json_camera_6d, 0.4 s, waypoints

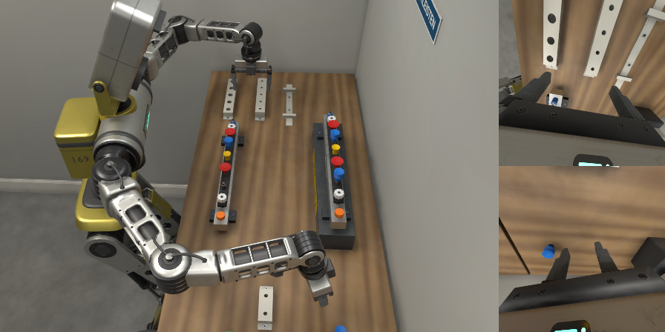R 173 311 1145, 23 65 73, -24 -69 69, 47. L 9 -285 1665, 2 71 71, 100 3 -6, 110. Base. Camera 1113, -2 -70 -71
{"right": {"position": [0.173, 0.311, 1.145], "rotation": [-0.943, 0.332, 0.000, -0.242, -0.687, 0.685], "gripper": 0.047}, "left": {"position": [0.009, -0.285, 1.665], "rotation": [0.063, -0.707, 0.704, 0.998, 0.034, -0.055], "gripper": 0.110}, "base": [0.000, 0.000, 0.000]}

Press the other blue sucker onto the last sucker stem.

{"right": {"position": [0.217, 0.373, 1.105], "rotation": [-0.932, 0.353, 0.078, -0.204, -0.693, 0.692], "gripper": 0.047}, "left": {"position": [0.009, -0.285, 1.665], "rotation": [0.078, -0.707, 0.703, 0.997, 0.044, -0.066], "gripper": 0.110}, "base": [-0.001, 0.000, 0.000]}
